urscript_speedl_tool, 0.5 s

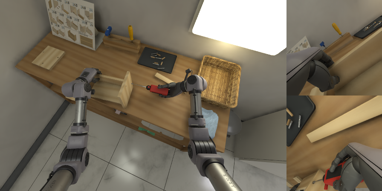R 98 675 363, -99 3 13, 4 100 6, 22, tips -4 23 121, 21 47 118, 5 73 124, -14 78 122, -33 72 109. L -288 692 438, 11 93 36, -24 37 -90, 9, tips 15 -38 123, 22 -62 126, 5 -61 127, -12 -64 121, -30 -56 109. Base. Head 0 66. Camera 1528, 0 91 41, 100 0 0

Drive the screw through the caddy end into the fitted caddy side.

speedl(in_tool([0.000, 0.000, 0.000, 0.00, 0.00, 0.00]), a=5) # right
rq_move(237) # right
set_thumb([0.003, 0.000, 0.000]) # right
set_index([0.000, 0.000, 0.000]) # right
set_middle([0.000, 0.000, 0.000]) # right
set_ring([-0.002, 0.001, -0.001]) # right
set_little([0.000, 0.000, 0.000]) # right
speedl(in_tool([0.000, 0.000, 0.000, 0.00, 0.00, 0.00]), a=5) # left
rq_move(255) # left
set_thumb([0.000, 0.002, 0.002]) # left
set_index([0.000, 0.000, 0.000]) # left
set_middle([0.000, 0.000, 0.000]) # left
set_ring([0.002, 0.002, -0.002]) # left
set_little([0.000, 0.000, 0.000]) # left
set_base([0.000, 0.000, 0.000])
set_head([0.00, 0.00])
